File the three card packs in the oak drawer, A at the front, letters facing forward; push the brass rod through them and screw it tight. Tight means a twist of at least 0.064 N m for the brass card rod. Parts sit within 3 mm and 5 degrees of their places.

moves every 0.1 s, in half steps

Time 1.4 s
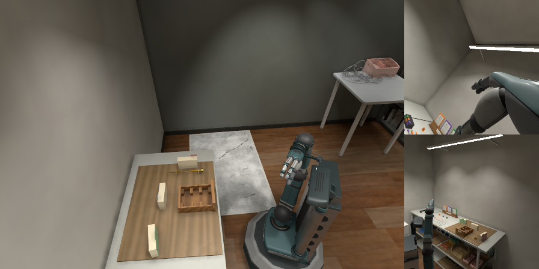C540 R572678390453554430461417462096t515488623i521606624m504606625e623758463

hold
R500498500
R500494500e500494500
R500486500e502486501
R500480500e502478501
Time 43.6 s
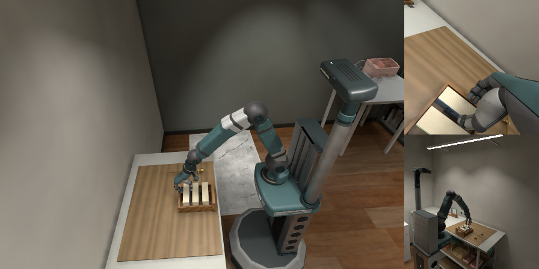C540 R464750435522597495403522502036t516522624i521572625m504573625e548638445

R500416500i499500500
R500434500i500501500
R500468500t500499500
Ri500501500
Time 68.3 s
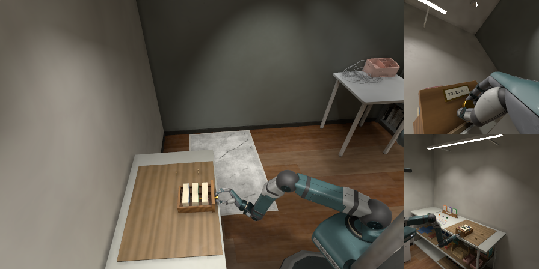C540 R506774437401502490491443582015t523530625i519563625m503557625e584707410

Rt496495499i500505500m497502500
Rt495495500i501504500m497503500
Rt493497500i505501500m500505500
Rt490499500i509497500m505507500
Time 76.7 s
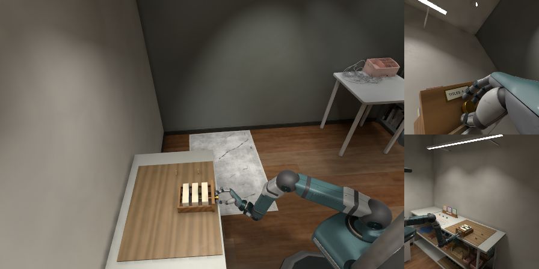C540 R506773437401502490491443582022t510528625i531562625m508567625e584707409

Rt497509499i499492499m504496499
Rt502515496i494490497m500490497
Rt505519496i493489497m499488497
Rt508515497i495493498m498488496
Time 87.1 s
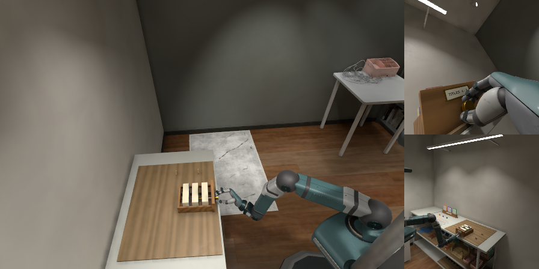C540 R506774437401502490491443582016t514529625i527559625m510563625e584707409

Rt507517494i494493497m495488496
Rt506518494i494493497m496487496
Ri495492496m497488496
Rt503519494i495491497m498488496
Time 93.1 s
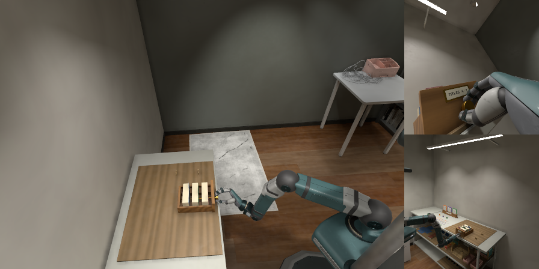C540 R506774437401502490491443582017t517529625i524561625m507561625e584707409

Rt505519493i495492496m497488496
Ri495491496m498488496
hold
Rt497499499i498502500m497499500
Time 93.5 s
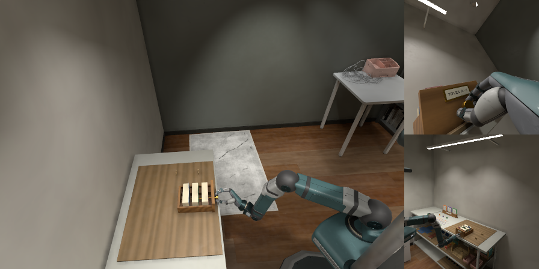C540 R506774437401502490491443582015t523530625i519563625m503557624e584707410

Rt496495499i500504500m496502500
Rt495495500i501504500m497503500
Rt494497500i504502500m500504500
Rt491499500i508498500m504507500
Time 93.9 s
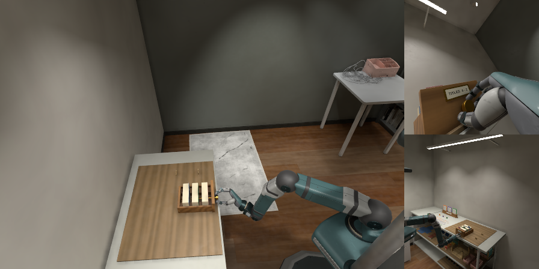C540 R506774437401502490491443582023t517525624i522567625m500561624e584707409

Rt488502500i510495500m509507500
Rt489503500i509494500m509506500
Rt493506500i503493500m506500500
Rt499511499i497491499m502493499
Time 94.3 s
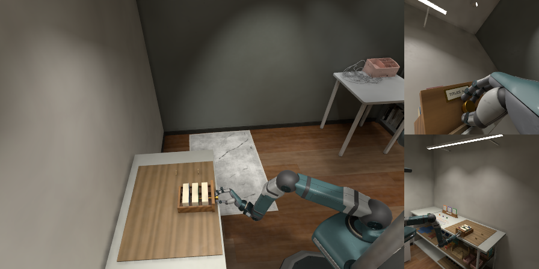C540 R506774436401502490491443582018t510529625i531559625m510566624e584707409

Rt504517496i493489497m500489497
Rt508515496m498487496
hold
Rt508515496i495493497
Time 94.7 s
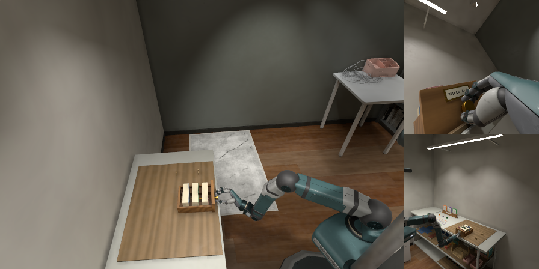C540 R506774437401502490491443582016t513530625i529557625m511563625e584707409

Rt507516495i494493497m496488496
Rt507517495i494493497m495488496
Rt506518494i494493496
Ri494492496m496488496
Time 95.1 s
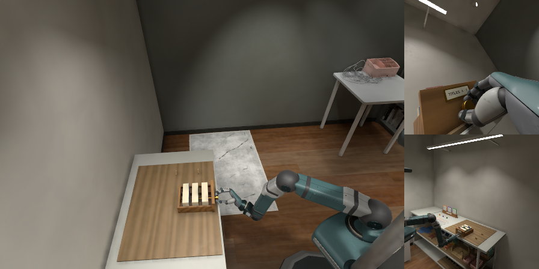C540 R506774437401502490491443582017t519529625i524562625m506560625e584707409

Rt504519493m497488496
Ri496491497
Rt497500499i498500500m498498500
Rt496496500i499503500m497501501
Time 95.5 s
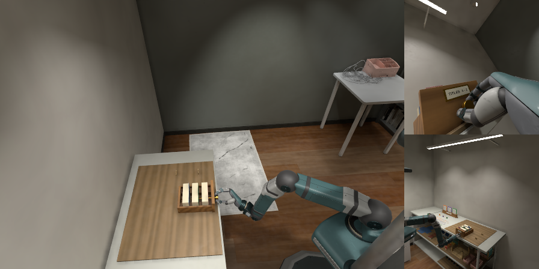C540 R506774437401502490491443582017t522529624i519564626m502557625e584707409

Rt496495500i501504500m497502501
Rt496496500i503502500m498503500
Rt493498500i507499500m502506500
Rt488501500i510496500m507507500
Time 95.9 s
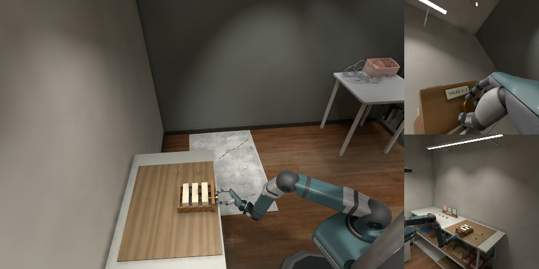C540 R506774437401502490491443582024t515525625i525566626m501562625e584707409

Rt488503500i510494500m510507500
Rt491505499i505494499m508503499
Rt497509499i499492499m504496499
Rt502515497i494490497m501490497
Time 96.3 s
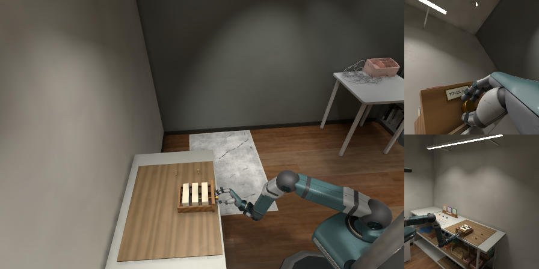C540 R506774436401502490491443582016t510530625i530558625m511565625e584707409

Rt505518496i493489497m499488497
Rt508515497i495493498m497488496
Rt508515496
Rt508516495i495493497m496488496
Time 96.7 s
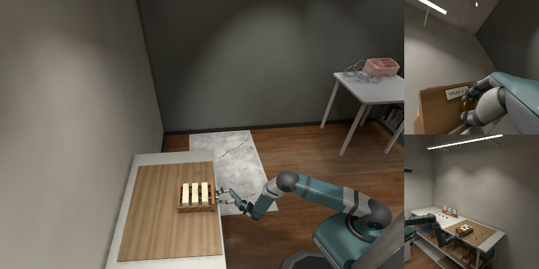C540 R506774437401502490491443582016t513530625i528558625m510563625e584707409

Rt507517495i494493497m496488496
Rt506517494m496488496
Rt506518494i494492497m496488496
Ri494492496m497488496
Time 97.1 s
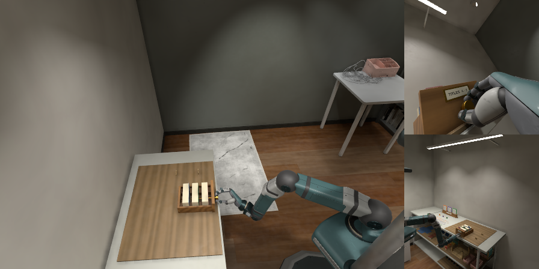C540 R506774437401502490491443582016t519529625i523561626m505560625e584707409

Rm498488496
hold
Rt497498499i499502500m498500500
Rt496495499i500505500m497502500
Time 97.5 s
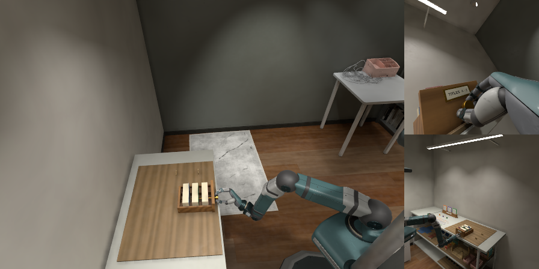C540 R506774437401502490491443582018t522528625i519564625m502558625e584707409

Ri501504500m497503500
Rt494497500i505501500m500504500
Rt490500500i509497500m505507500
Rt487502500i510494500m509507500
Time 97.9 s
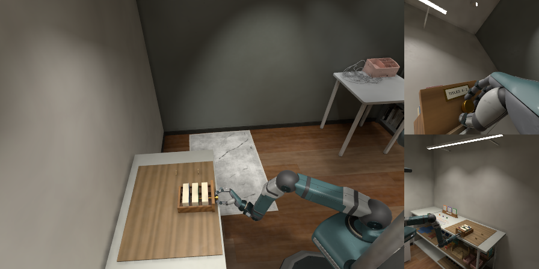C540 R506774437401502490491443582024t513526624i527565625m503564625e584707409

Rt489504500i507493500m509505500
Rt494507499i502493499m505499499
Rt500513498i496491498m502492498
Rt504518496i493490497m499488497
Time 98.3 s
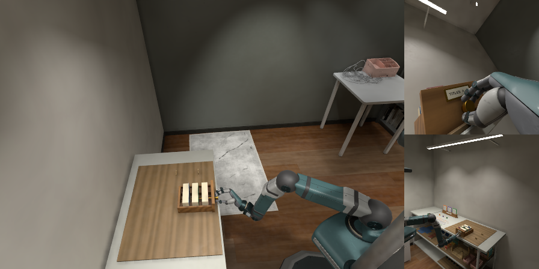C540 R506774436401502490491443582015t510531625i530557625m511565624e584707409

Rt508515497m498487497
Ri495493498m497488496
Rt508515496i496493498
Rt507516495i495493497m496488496
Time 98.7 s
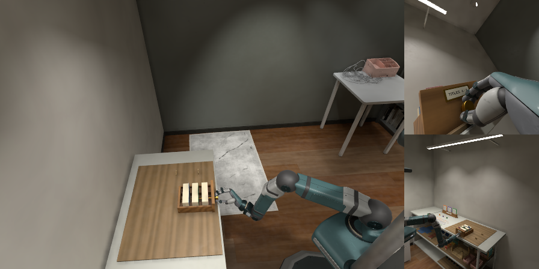C540 R506774437401502490491443582016t514529625i528559626m511563625e584707409

Rt506517494i494493496m495488496
Rt506518494i494493496m495488496
Rt505518494i494492497m496488496
Rt504519494i495491497m498488496
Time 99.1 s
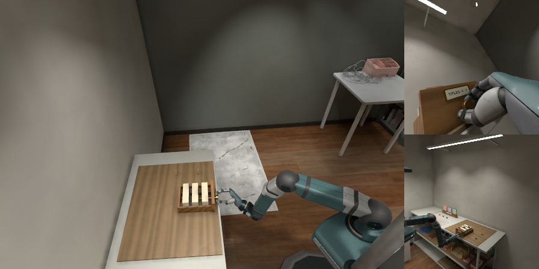C540 R506774437401502490491443582016t521530625i522562625m504558624e584707409

Rm499489496
Rt497499499i498501499m498499500
Rt496496500i500504500m497502501
Rt496495500i500505500m497503501
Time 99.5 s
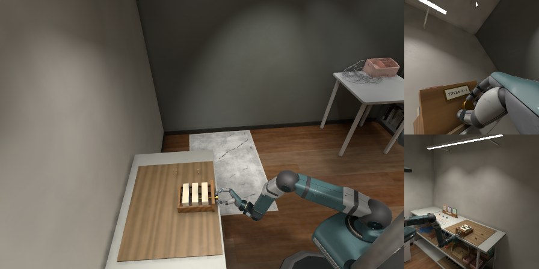C540 R506774437401502490491443582020t520527625i520566625m501558625e584707409

Rt495497500i503502500m499504500
Rt492498500i507499500m503506500
Rt488501500i510495500m508507500
Rt488503500i510493500m510506500
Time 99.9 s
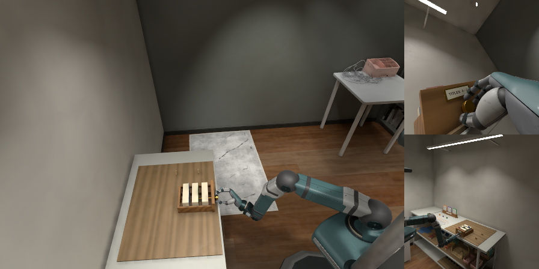C540 R506774437401502490491443582023t512527625i529564625m505565625e584707409

Rt492505499i505493499m507501499
Rt498510498i498492498m503495498
Rt503516497i493490498m500490498
Rt505518496i493490498m499488497
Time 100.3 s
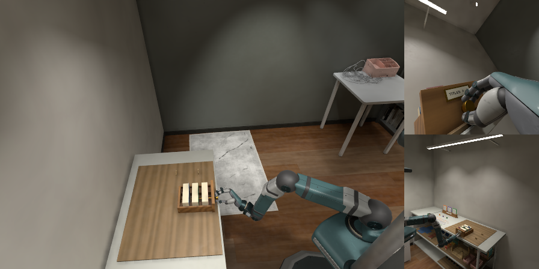C540 R506774436401502490491443582015t510531625i529557625m511564625e584707409

Rt508515497i495493498m497488496
Rt508515496m496488496
Rt508516495i495494497m496488496
Rt507517495m496488496
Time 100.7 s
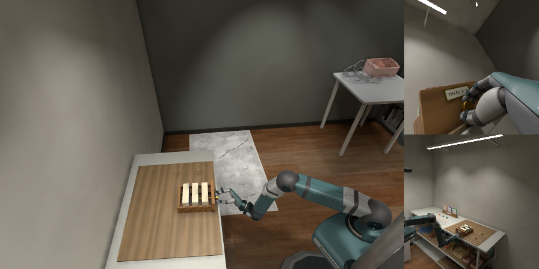C540 R506774437401502490491443582017t515529625i527559625m510562625e584707409

Rt506518494i494493497m496488496
Rt506518494i494492497m496488496
Rt505519493m497488496
Ri496491496m498488496
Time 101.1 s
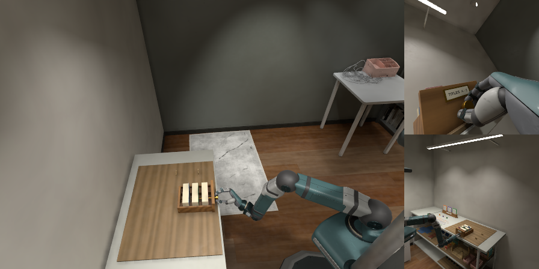C540 R506774437401502490491443582016t521530625i521562626m504558625e584707410

Rm499489496
Rt496498500i499503500m497500500
Rt495495500i500505500m496503500
Rt494495500i502504500m497504500
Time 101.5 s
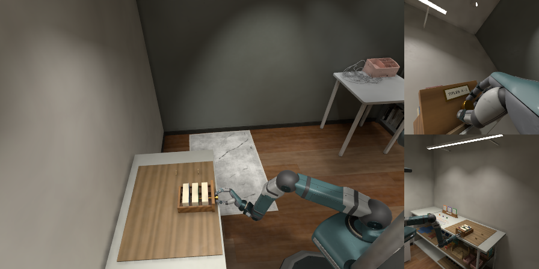C540 R506774437401502490491443582020t520527625i520566625m500558625e584707409

Rt492497500i505501500m501506500
Rt489500500i509497500m507507500
Rt487502500i510494500m510507500
Rt490504500i507493500m508504500
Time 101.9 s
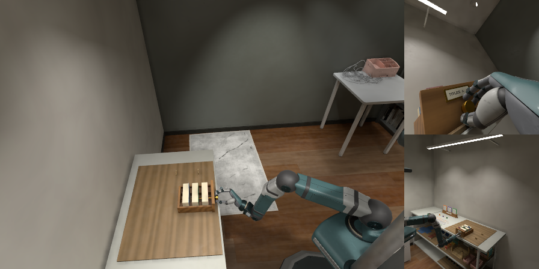C540 R506773437401502490491443582022t511528625i530563625m508566625e584707409

Rt496508499i501492499m504498499
Rt501514497i495490498m501491498
R499502502t505518495i493489497m499488497
Rt508515497i495493498m498488497
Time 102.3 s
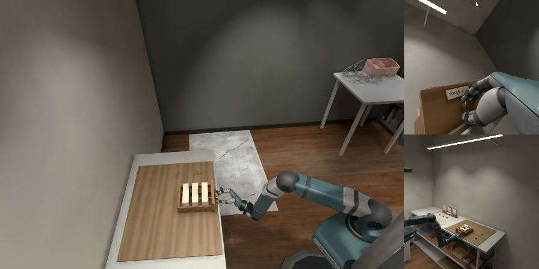C540 R506774436401502490491443582015t510531625i529557625m511564625e584707409

Rt508515496m497488496
Rt508516495i495494497
Rt507517495i494494497m496488496
Rt507517494i494493497m496488496
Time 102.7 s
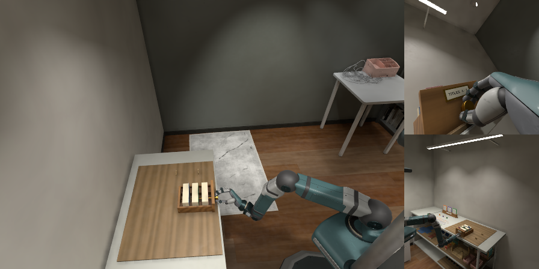C540 R506774437401502490491443582017t516529626i526560625m509562625e584707409

Rt506518494i494493497m496488497
Ri494492496m497488496
Rt503519493m497488496
Ri497491497
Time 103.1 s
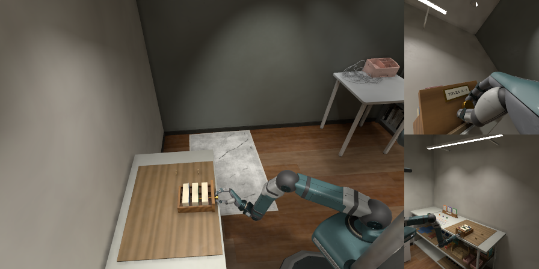C540 R506774437401502490491443582015t522530625i520563625m503557624e584707410

Rt497499499i499501500m498499500
Rt496496500i500504500m497502501
Rt496495500i501504500m497503501
Rt494497500i504502500m499505500
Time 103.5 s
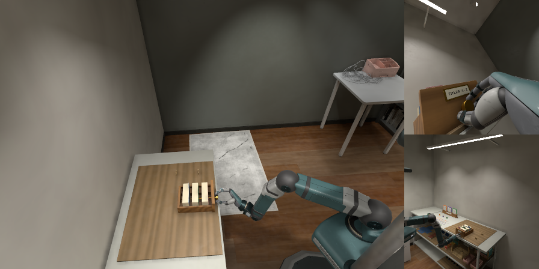C540 R506774437401502490491443582022t519526624i520567625m500559625e584707409

Rt491499500i508498500m504507500
Rt487502500i510495500m509507500
Rt489503500i508494500m509506500
Rt493506499i503493499m506500499
